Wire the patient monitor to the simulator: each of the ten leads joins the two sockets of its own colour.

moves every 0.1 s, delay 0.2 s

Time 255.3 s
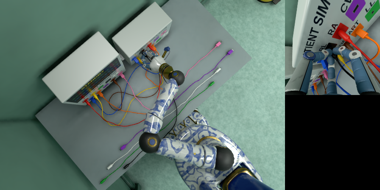C586 R501787324442554560533584456006t500491644i511503644m488503644e503736213

R497501502502500499500
R496501502506500493500
R496501501508500491500
R496501501508500491500m516495491
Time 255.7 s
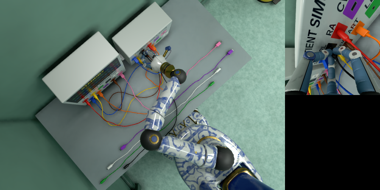C586 R501787324440554559530584454006t500491644i511503644m488503644e505733216

R496501501508500491500
R496501502508500491500
R496501501508500491500
hold
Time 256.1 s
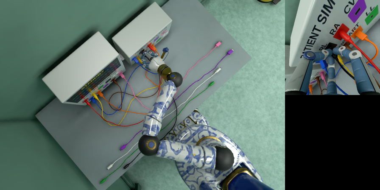C586 R501787323447555565541583463006t500492644i511503644m488503644e503737210

R497501503499500501500
R499501504494500507500
R499501504493500509500
R499501503494500508500
